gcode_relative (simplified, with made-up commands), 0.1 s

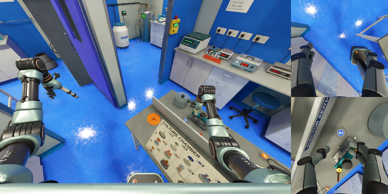R 553 -371 158, 0 0 -100, 97 -24 0, 48, tips 0 -33 146, 12 32 146, -12 32 147. L 564 534 335, 9 3 -100, 0 -100 -3, 126, tips 0 75 145, 12 -74 147, -12 -74 147. Base. Head 0 48. Camera 134 1 808, 67 0 -75, 0 -100 0

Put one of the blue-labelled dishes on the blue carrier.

T1 G91 G1 X3.6 Y3.5 Z-14.5 A0.0 B-0.4 C2.9 S48.3
